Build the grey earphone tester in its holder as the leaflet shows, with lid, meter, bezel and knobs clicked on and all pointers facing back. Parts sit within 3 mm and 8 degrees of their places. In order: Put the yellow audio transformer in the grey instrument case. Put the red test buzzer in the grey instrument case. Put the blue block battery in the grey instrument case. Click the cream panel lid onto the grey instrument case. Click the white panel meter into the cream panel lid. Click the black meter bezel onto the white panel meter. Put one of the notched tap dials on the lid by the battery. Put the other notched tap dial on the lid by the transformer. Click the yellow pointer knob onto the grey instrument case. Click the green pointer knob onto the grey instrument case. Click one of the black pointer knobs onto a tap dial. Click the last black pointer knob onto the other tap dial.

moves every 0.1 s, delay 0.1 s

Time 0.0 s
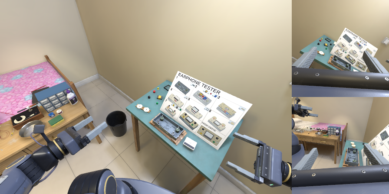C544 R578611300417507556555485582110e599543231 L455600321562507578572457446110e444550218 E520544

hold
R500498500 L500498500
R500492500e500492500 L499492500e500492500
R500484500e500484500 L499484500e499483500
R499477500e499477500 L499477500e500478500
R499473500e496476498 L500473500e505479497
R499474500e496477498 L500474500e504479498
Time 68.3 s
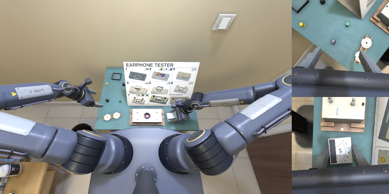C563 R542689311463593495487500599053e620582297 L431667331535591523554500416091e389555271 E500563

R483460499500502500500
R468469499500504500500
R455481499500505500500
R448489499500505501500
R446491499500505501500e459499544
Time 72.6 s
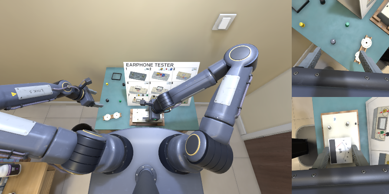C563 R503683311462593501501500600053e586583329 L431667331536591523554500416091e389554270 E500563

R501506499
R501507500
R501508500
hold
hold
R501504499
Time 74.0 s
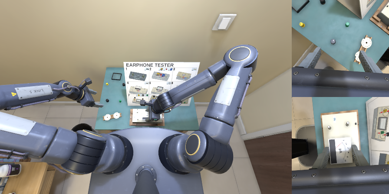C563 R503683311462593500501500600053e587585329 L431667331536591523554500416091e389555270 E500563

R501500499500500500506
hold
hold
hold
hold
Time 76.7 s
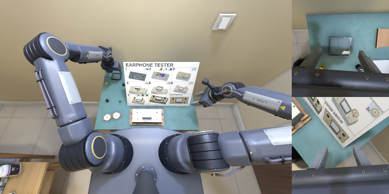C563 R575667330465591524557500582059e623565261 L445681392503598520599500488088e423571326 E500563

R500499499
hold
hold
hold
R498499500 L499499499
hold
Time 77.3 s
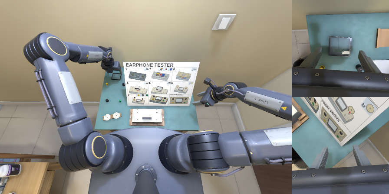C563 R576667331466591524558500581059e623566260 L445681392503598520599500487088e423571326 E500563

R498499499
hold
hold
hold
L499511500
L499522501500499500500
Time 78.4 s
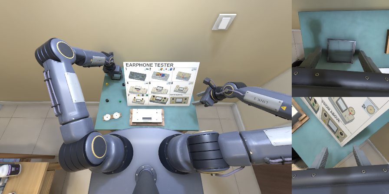C563 R575667331466591524558500581059e623565261 L444693393502598520599500488088e424578330 E500563

L500502500
Le504499501
L500500499500500500460
L500499499500500500460
L499499499500500500460
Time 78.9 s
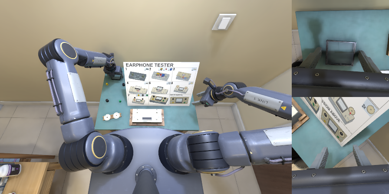C563 R575667331466591524558500581059e623565261 L445694394502598520599500488088e425580331 E500563

hold
L499499499500500500460
L500499499500500500490
L500499499500500500490
L500499499500500500490
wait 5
L499486499
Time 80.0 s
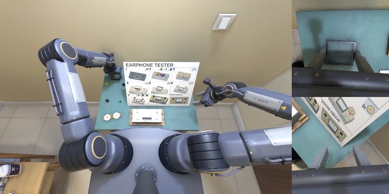C563 R575667331466591524558500581059e623565261 L445694393502598520599500488066e425580331 E500563

L499472498
L498458491501503501500
L497456480502506501500
L495462466503511502500
L492471453503516504500
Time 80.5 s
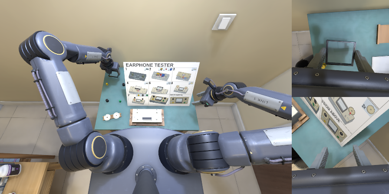C563 R575667331466591524558500581059e623565261 L444678388502597523599502483066e423568324 E500563

L490479446503518505500
L490480446503518504500
L491480446503518504500e495467461
L491480446503518505500e498469459
L492481446503518506500
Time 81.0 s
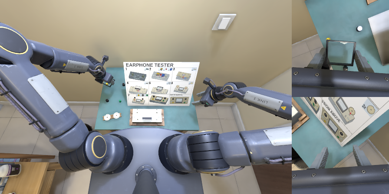C563 R575667331466591524558500581059e623566261 L439667362502596528588511454066e419549305 E500563

L491481445503518506500
L493481446503517505500
L497482445503515505500
L509487447502510504500
L521493451
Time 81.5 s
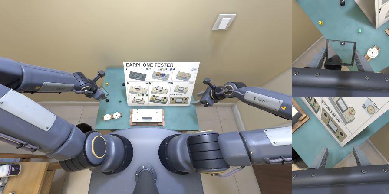C563 R575667331466591524558500581059e623566261 L437657334502594533569523431066e419536280 E500563

R500500500 L531500463499497499500
L537506474498491497500
L541511484497486495500
L544514490497483494500
L547515493497481494500
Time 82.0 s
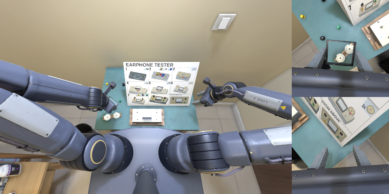C563 R575667331466591524558500581059e623566262 L454659320501595531577519440066e424533278 E500563

L548515494497480494500
L547514494497480494500
L547515494497480494500
L546515495497481495500
L546515494497481495500
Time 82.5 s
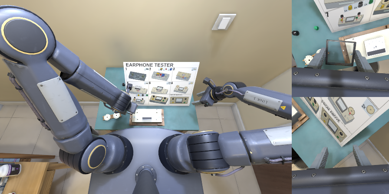C563 R575667331466591524558500581059e623566261 L479667317500597526595508469066e440540302 E500563

L546515494497481495500
L545515493497481495500
L537514491497485496500
L525514487499492498500
L513510488500497499500
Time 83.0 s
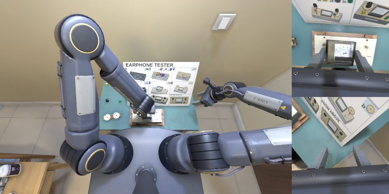C563 R575667331466591524558500581059e623566261 L500675313500598521600500499066e461550314 E500563

L505505492
hold
hold
hold
L500503500499501501500
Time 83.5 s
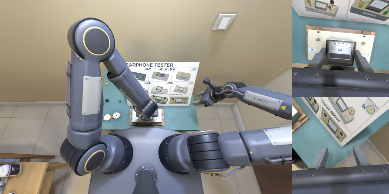C563 R575667331466591524558500581059e623566261 L503677311500598521600500500066e467552316 E500563

L500507501497501502500
L500509502497501502500
L500508502498500502500
L500505500
L500503499
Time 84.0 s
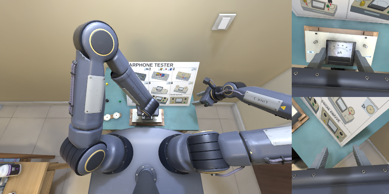C563 R575667331466591524558500581059e623566261 L503681312497598517600503499066e468555318 E500563

hold
L499501499
L498500498
L497500497
L497500497
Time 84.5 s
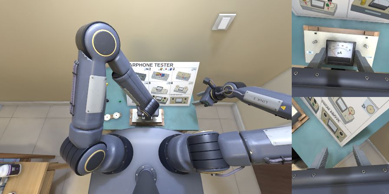C563 R575667331466591524558500581059e623566261 L503681311497598517600503499066e469556319 E500563

L497500497
hold
L498501498501500499500
L499501499502500498500
L499501499
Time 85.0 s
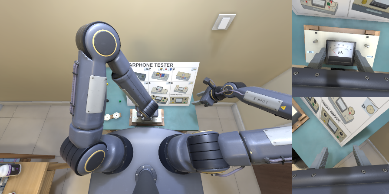C563 R575667331466591524558500581059e623566261 L503682311498598519600502499066e469556318 E500563

L500501500501500499500
L500500500501500499500
L500500500
L500499500501500499500
hold
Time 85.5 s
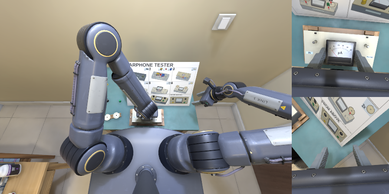C563 R575667331466591524558500581059e623566261 L503682311500598520600501499066e470556318 E500563

hold
L499501499
L499503499
L499504499
L499505499
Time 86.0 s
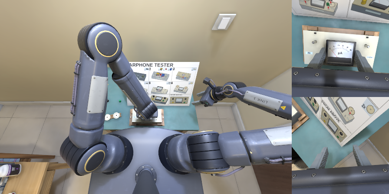C563 R575667331466591524558500581059e623566261 L503683311500598521600500499066e470557319 E500563

L499506499
L499507499
hold
L499507500
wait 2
L499504500
L499501499
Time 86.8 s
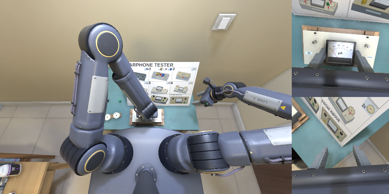C563 R575667331466591524558500581059e623566262 L503683311500598521600500499066e471557319 E500563

L499499499
L499498500
hold
hold
hold
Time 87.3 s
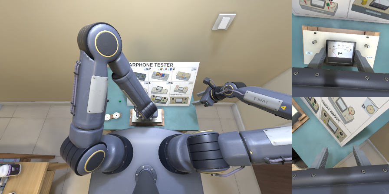C563 R575667331466591524558500581059e623566261 L503683311500598520600500499066e470557319 E500563

hold
L500500498500500500510
L500500498500500500506
hold
L499500499
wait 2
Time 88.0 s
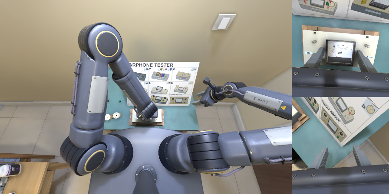C563 R575667331466591524558500581059e623566261 L503683311500598520600500499073e471557319 E500563

hold
hold
L499489499
L499478499500501500500
L496472499500502500500
L492474500500505500495
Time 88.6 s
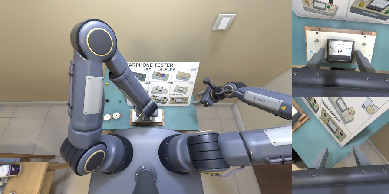C563 R575667331466591524558500581059e623566261 L503677311500598520600500498072e468553316 E500563

L483482500500511499500
L475491500499517498491
L470495501499519498500
L470496501500519498496
L470497501501520498500
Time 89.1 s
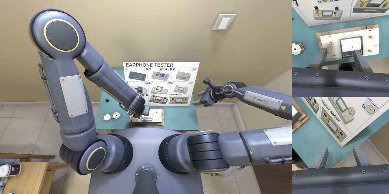C563 R575667331466591524558500581059e623566261 L492670312507598519596498474060e452545311 E500563

L470498500501520498500
L470500500501520498500
L471501501501520498496
L471503501502519497500
L471505501502519497500
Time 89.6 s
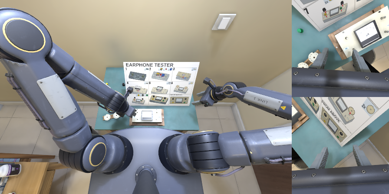C563 R575667331466591524558500581059e623566261 L477670313517597516581495441056e435542305 E500563

L471507500503519497500
L472508501503519498500
L472510500504519498500
L472511501504520497500
L473511501504519496500
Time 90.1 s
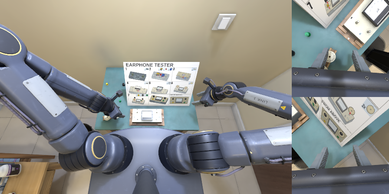C563 R575667331466591524558500581059e623566261 L463674313527595513556496417056e419545301 E500563

L473511501505519497500
L476510500505516497500
L482507500503512498500
L489504500502507499500
hold
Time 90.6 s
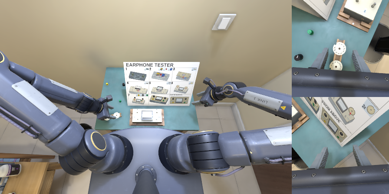C563 R575667331466591524558500581059e624566261 L452679314536593511530500405056e405552297 E500563

hold
hold
hold
L503509500
L506519501
L507524501
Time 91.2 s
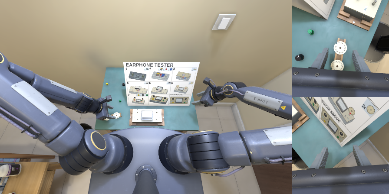C563 R575667331466591524558500581059e623566262 L452681314536593511529500404056e404554298 E500563

L506523501
L505518501
L504513500
L502507500
hold
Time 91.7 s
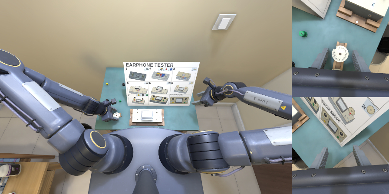C563 R575667331466591524558500581059e623566261 L455691315536593511529500404056e398568306 E500563

hold
L500500499500500500460
L500500499500500500460
L500500499500500500460
L499499499
L499499499500500500460
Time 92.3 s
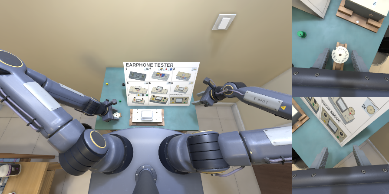C563 R575667331466591524558500581059e623566261 L455692315536593511529500404045e397569307 E500563

L500499499500500500460
hold
hold
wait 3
L499487499
L501474499
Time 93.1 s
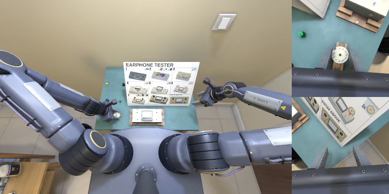C563 R575667331466591524558500581059e623566261 L455692315536593511529500404040e397568307 E500563

L509463500500498500500
L520462500500496500500
L536472501500492500500
L548486501500489501500
L553496501500488501500
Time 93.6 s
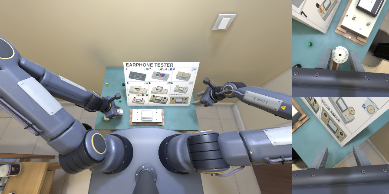C563 R575667331466591524558500581059e623566262 L465676316534593514537500407040e410551302 E500563

L555497501500488500500
L555497501500488499500
L555496501500488499500
L554496501501488500500
L553496501501488500500
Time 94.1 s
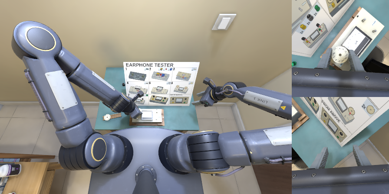C563 R575667331466591524558500581059e623566261 L494675316530593520556500417040e428558319 E500563

L552498501501489499500
L548500501501490499500
L537504500501493499500
L525507500500496499500
L512506500500498499500
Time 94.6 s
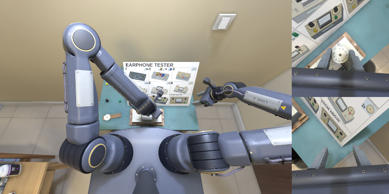C563 R575667331466591524558500581059e623566261 L517675317526593526570501428040e453564327 E500563

hold
hold
hold
L500504499
L500508500
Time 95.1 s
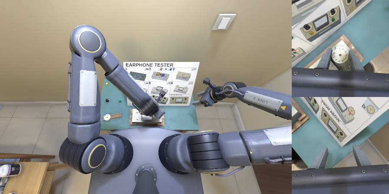C563 R575667331466591524558500581059e623566261 L519677317526593526570500429040e456566328 E500563

L500507500
L499503500
L499501499
hold
L499501499
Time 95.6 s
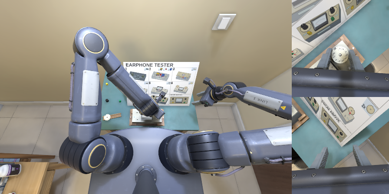C563 R575667331466591524558500581059e623566261 L520679317526593526570500429040e457569330 E500563

hold
L499501499
hold
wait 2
L499501499
L499503499
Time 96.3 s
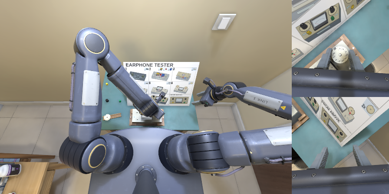C563 R575667331466591524558500581059e623566261 L519680317526593526570500429040e457569330 E500563

L499504499
L499504499
L499504499
L499504499
L499503499
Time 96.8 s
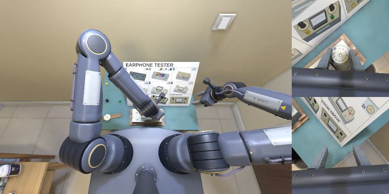C563 R575667331466591524558500581059e623566261 L519682317526593526570500429040e458571331 E500563

hold
hold
L499500499
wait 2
L500499499500500500510
L500499499500500500507
hold
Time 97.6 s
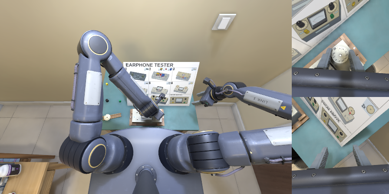C563 R575667331466591524558500581059e623566261 L520683317526593526570500429040e458573331 E500563

L499500500
hold
hold
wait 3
R487499497500499500500 L499487499
R473499495500497500500 L499476499
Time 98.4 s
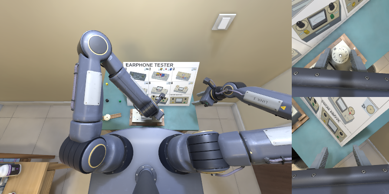C563 R575667331466591524558500581059e623566261 L519683318526593526570500429047e458573332 E500563

R458499493500495499500 L496469499
R451499492500494499500 L490473500500499500500
R445499491500493500500 L475478505500497500500e468478486
R444499491500493500500 L459483510500495500500e456481484
R443499491500493500500 L449487512500494500500
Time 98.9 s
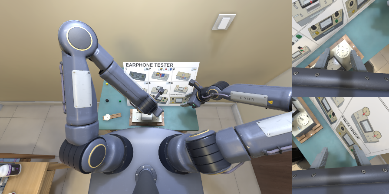C563 R555667328464591521551500586059e616560276 L515671318526593527572500430047e450560324 E500563

R444499491500493500500 L447487511501494499500
R443499491500493500500 L446488511501494500500
R443500491500494500497e469505547 L447488512501494500500
R444501491500494500500 L448489512500494500500
R445502491500494500500 L448490512500494500500
